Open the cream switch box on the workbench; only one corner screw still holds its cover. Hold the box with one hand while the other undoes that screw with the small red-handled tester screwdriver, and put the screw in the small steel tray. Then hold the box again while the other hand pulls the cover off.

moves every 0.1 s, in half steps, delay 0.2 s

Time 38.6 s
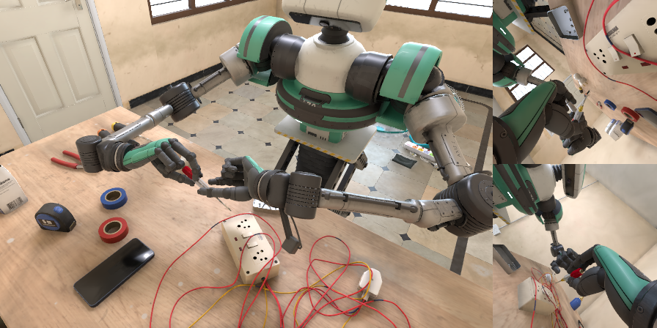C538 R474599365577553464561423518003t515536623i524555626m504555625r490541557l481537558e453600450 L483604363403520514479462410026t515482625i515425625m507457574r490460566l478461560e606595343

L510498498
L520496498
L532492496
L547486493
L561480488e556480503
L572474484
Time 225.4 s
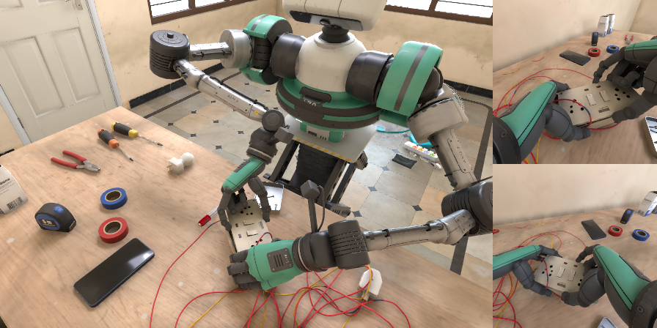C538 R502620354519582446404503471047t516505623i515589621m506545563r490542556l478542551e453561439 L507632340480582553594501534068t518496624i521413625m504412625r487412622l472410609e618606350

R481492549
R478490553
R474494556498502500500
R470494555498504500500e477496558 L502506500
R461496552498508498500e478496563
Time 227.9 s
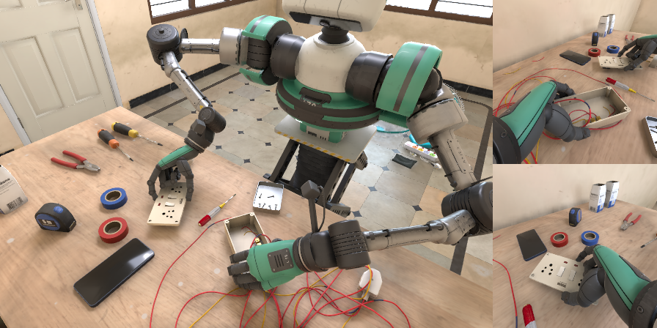C538 R454631382501579439400502501046t516505623i516589621m506545563r490542556l478542551e440568482 L507632340479582553594501535068t518496624i521413625m504412625r488412622l472410609e619606350

Rt503499501i500501502 Lt497505501i500490501m500487501r500489500l500490496
Rt503498501i501501503 Lt497515498i500486499m500483499r500484500
Rt502498500i501501503 Lt498518497i500487498m500484499r500486499l501493496
R500498500t500498500i500502502 L498500500t499514496i500490497m500493499l500493496
R500494500t497492500i500507501m500499504r500500503l501498502 Lt500504499i500496499r500496499
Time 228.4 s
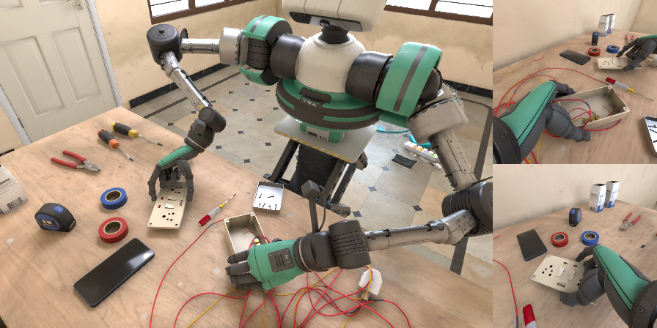C538 R454631382501579439400502501050t518503624i516592624m506545563r490542556l478542551e440568482 L507632340480582554594501535091t516506624i521400626m504398625r488398622l472402606e619606350

R500486500t497491500i499509500m500500506r500499504l501497503 Lt500498501m500501500r500499500
R499474504t498493500i500506500m500500506r501497505l500498505 Lr500501500
R500464508m500500506r500499505
R499450515i500499500m500499505r500500504 L500492500
R496436521r500501503l501500502 L500484500
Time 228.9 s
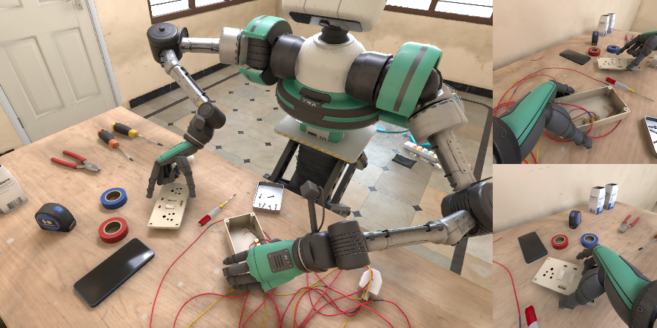C538 R454627383501579439400502501065t515493624i515602625m506544569r490540561l478539555e440568483 L507632340480582554594500535096t515512623i521394624m504394625r488393621l473398604e618606350

R494426532r500500502e510476549 L502472500
R496424540m500500501r500500502l501500502e512478559 L504462499
R496430540e513488557 L511444496
R496440533l500500501e513498544 L517430493
R496456521500500502500l500500501 L524416485
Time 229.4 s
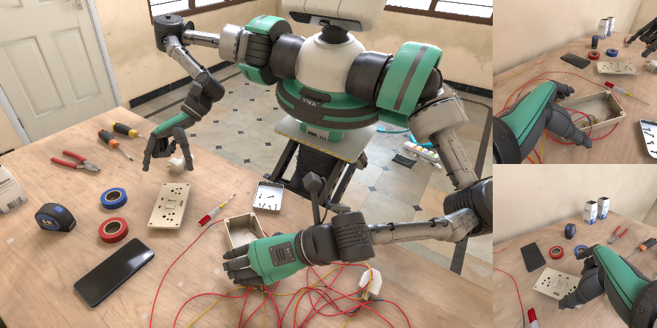C538 R453610390501579439400503501065t515492624i515601625m506544574r490540565l479539558e442563494 L508626340480582554594500535096t515512623i521394624m504394625r488394621l473398604e618605349

R496472513 L529412480
R499488506 L531418482
R500494502 L528428484
R500498500 L522446488
L515464491
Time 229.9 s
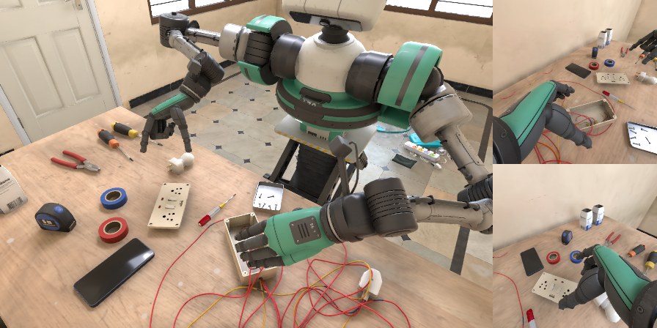C538 R453601395501579439400502501065t515492624i515601625m506544574r490540566l479539560e444563502 L515603335480582554594500535096t515512623i521394624m504394625r488394621l473398604e621596346

L507482496
hold
hold
R500500500
hold
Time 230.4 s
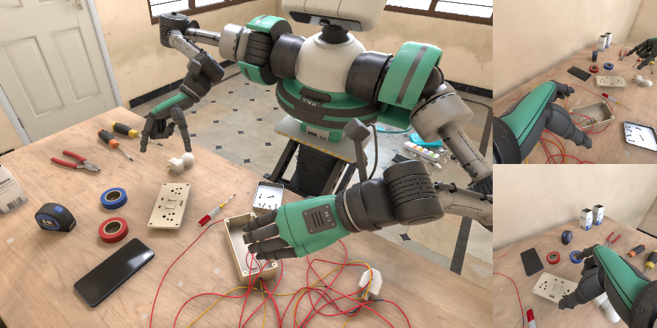C538 R453601395501579439400502501065t515492624i515601625m506544574r490540566l479539560e444563502 L517598334480582554594500535096t515512623i521394624m504394625r488394621l473398604e621594345

hold
hold
hold
hold
hold
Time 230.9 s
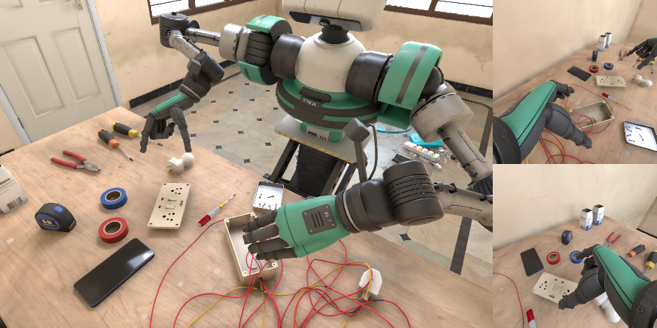C538 R452601395501579439400502501065t515492624i515601625m506544574r490540566l479539560e444563502 L517598334480582554594500535096t515512623i521394624m504394625r488394621l473398604e621594345

hold
hold
hold
hold
hold
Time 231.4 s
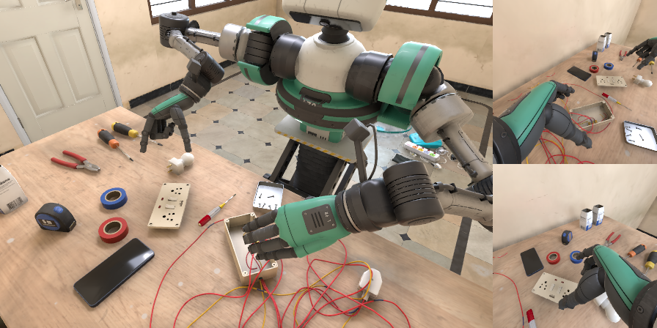C538 R452601395501579439400502501065t515492624i515601625m506544574r490540566l479539560e444563502 L517598334480582554594500535096t515512623i521394624m504394625r488394621l473398604e621594345

done
